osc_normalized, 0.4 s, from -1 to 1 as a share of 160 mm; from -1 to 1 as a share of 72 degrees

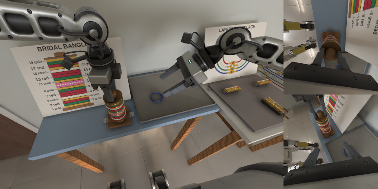R 380 -155 187, 14 69 -71, 98 -20 0, 79. L 392 38 169, 0 0 -100, 98 -22 0, 40. Base. Head -11 48. Camera 117 -16 451, 65 -13 -75, -20 -98 0

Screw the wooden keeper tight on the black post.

[0.000, 0.000, 0.000, 0.000, 0.000, 0.000, -0.44, 0.000, -0.001, 0.003, 0.000, 0.001, 0.643, 0.27, 0.000, 0.000, 0.000, 0.000, 0.000]
